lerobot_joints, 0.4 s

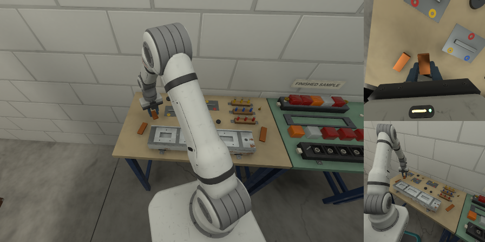R joints -13 41 99 0 39 2, 602 128 80, 0 0 -100, 20 -98 0, 29. Torso joints 572. Base. Head -15 52. Camera -3 130 747, 60 -17 -78, -27 -96 0
{"j1.pos": -13.4, "j2.pos": 41.5, "j3.pos": 99.4, "j4.pos": -0.2, "j5.pos": 38.8, "j6.pos": 2.1, "grip.pos": 27, "t1.pos": 571.8, "forward.pos": 0.0, "left.pos": 0.0, "turn_left.pos": 0.0, "pan.pos": -15.4, "tilt.pos": 51.6}

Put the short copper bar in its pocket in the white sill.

{"j1.pos": -13.2, "j2.pos": 31.2, "j3.pos": 112.9, "j4.pos": 0.2, "j5.pos": 35.8, "j6.pos": -25.3, "grip.pos": 0, "t1.pos": 571.8, "forward.pos": 0.1, "left.pos": 0.0, "turn_left.pos": 0.0, "pan.pos": -15.3, "tilt.pos": 51.6}
